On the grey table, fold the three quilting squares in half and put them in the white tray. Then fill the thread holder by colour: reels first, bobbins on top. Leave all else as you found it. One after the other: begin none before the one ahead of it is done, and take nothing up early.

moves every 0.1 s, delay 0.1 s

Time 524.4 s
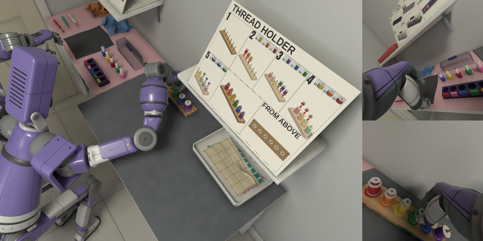C556 R494753471503600502581496559023t515527625i521565625m504565626r487561622e465739388 L351721504516594530457534417040t515481624i521426626m504426625r487426622e269724481

hold
hold
hold
hold
R500498500
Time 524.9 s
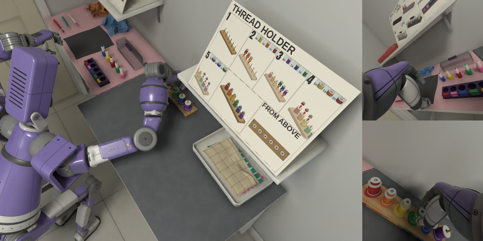C556 R494753471503600502581496559027t515525624i521567625m504568626r487569622e465739388 L351721504516594530457534417040t515481624i521426626m504426625r487426622e269724481

R500496500
R500494500
R500492500
R499490500
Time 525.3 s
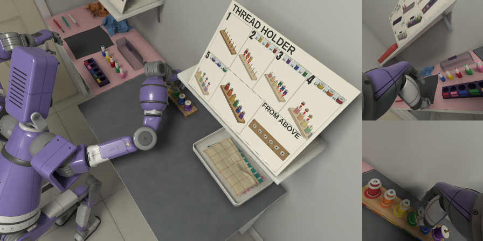C556 R494751471503600502581496559027t515525624i521567625m504568626r487569622e465738389 L351721504516594530457534417040t515481624i521426626m504426625r487426622e269724481

R499489499
R499490499
R500493499
hold
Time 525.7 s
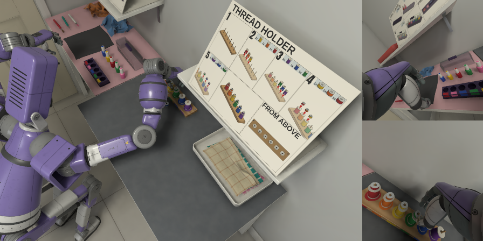C556 R494747471503600502581497559027t515525624i521567625m504568626r487569622e465735389 L351721504516594530457534417040t515481624i521426626m504426625r487426622e269723481

hold
R500500500
hold
R497500497
R493499492
R488499487
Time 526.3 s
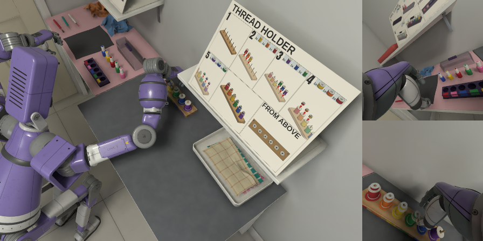C556 R494746470503600502581496559027t515525624i521567625m504568626r487569622e465735389 L351721504516594530457534417040t515481624i521426626m504426625r487426622e269724481

R485500484
R484500483
R486500484
R488501486
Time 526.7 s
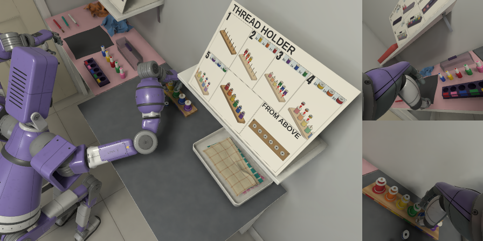C556 R488746464504600502581496559027t515525624i521567625m504568626r487569622e467737383 L351721504516594530457534417040t515481624i521426626m504426625r487426622e269724481

R491504489
R493508492500501501500
R495512494
R497514497500501500500
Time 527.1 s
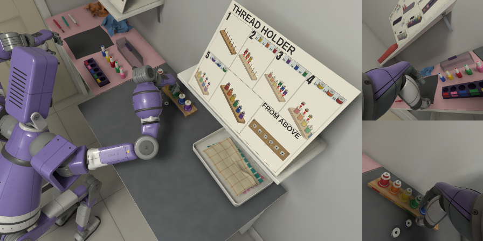C556 R484748459503600502581496558027t515525624i521567625m504568626r487569622e468738378 L351721504516594530457534417040t515481624i521426626m504426625r487426622e269724481

R499514499
R499515500
R500516500
R500518499
